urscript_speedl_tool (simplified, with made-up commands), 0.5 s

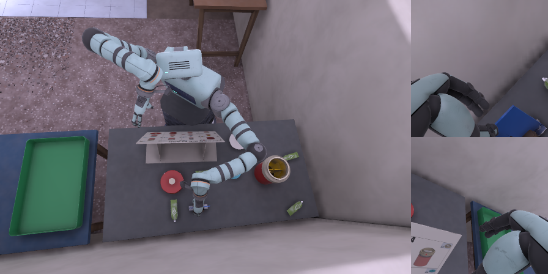R -178 788 355, 0 100 0, -51 0 -86, 81, tips 13 -10 103, 18 89 104, 3 90 105. L 57 1010 -8, 0 100 0, -7 0 100, 20, tips 13 -23 104, 20 -56 105, 6 -56 105. Base. Camera 1172, 9 94 32, 100 -10 0

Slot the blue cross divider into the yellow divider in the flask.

right: speedl(in_tool([0.000, 0.000, 0.000, 0.00, 0.00, 0.00]), a=5)
right: rq_move(0)
right: set_thumb([0.000, 0.000, 0.000])
right: set_index([0.000, 0.000, 0.000])
right: set_middle([0.000, 0.000, 0.000])
left: speedl(in_tool([0.000, -0.012, 0.072, -0.01, 0.00, -0.02]), a=5)
left: rq_move(192)
left: set_thumb([0.000, 0.000, 0.000])
left: set_index([0.000, 0.000, 0.000])
left: set_middle([0.000, 0.000, 0.000])
set_base([0.000, 0.000, 0.000])
